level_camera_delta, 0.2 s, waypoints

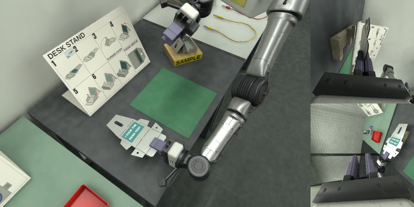R 41 419 555, -65 25 -72, -11 90 42, 19. L -4 704 328, -82 12 56, -10 -99 6, 1. Camera 779, 0 81 58, 100 0 0

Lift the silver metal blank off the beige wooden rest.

R498470495509504486500 L502452507507501500499
